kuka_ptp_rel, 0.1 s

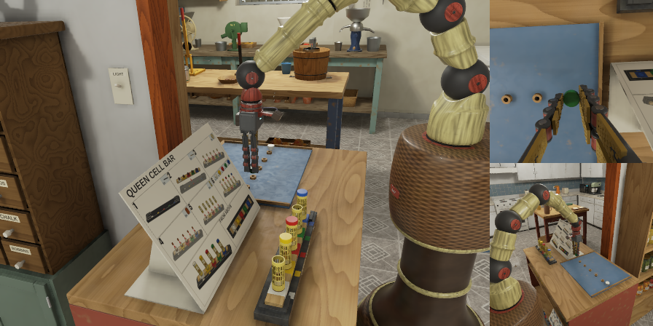R joints -3 29 25 78 0 48 24, 687 29 105, 0 -1 -100, 36 93 0, 26. Torso joints 263. Base. Camera 749 1093 595, -3 -91 -42, -100 5 -4

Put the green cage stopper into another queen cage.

PTP_REL {A1 -1.99, A2 -0.89, A3 0.04, A4 0.65, A5 0.00, A6 0.20, A7 1.99}
GRIP(17.5)
